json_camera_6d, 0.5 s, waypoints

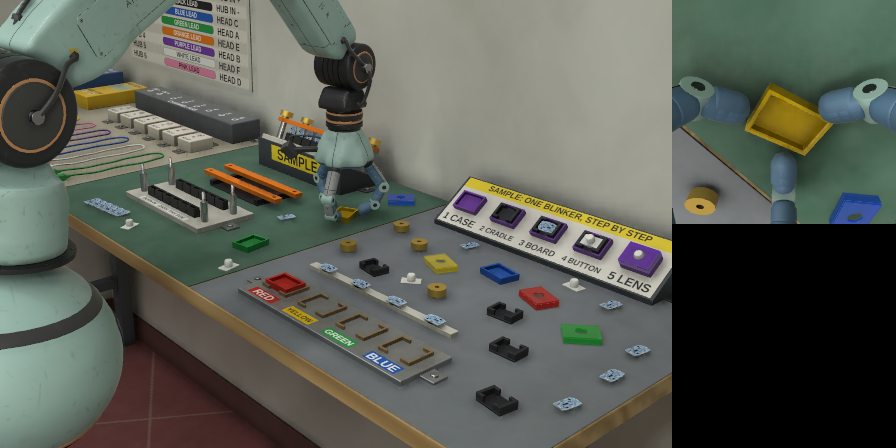R 13 -16 1482, 0 93 36, 39 -33 86, 47, tips 0 -31 132, 27 16 133, -27 15 133. Base. Camera 1327, 0 -93 -36
{"arm": {"position": [0.013, -0.016, 1.482], "rotation": [-0.920, -0.144, 0.365, 0.393, -0.330, 0.859], "gripper": 0.047, "thumb": [0.000, -0.031, 0.132], "index": [0.027, 0.016, 0.133], "middle": [-0.027, 0.015, 0.133]}, "base": [0.000, 0.000, 0.000]}

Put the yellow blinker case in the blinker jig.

{"arm": {"position": [0.012, -0.014, 1.482], "rotation": [-0.925, -0.140, 0.354, 0.380, -0.332, 0.863], "gripper": 0.020, "thumb": [0.000, -0.024, 0.132], "index": [0.018, 0.011, 0.131], "middle": [-0.019, 0.011, 0.131]}, "base": [0.000, 0.000, 0.000]}
